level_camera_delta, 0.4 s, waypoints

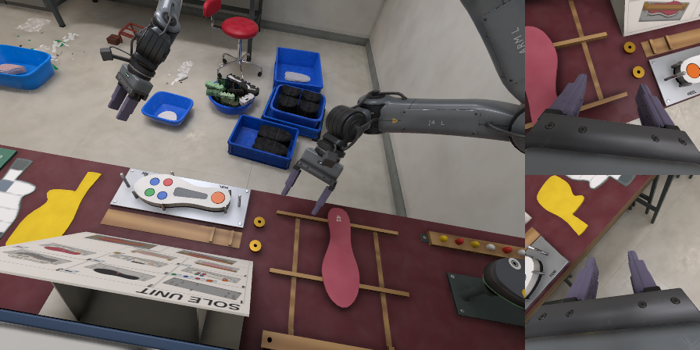R -361 534 582, -53 72 -45, -64 0 77, 47. L 152 539 319, -36 77 -53, -82 0 57, 76. Base. Camera 646, 8 81 58, 99 -10 0

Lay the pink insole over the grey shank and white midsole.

R500500500 L624508443502448499500 B500500500
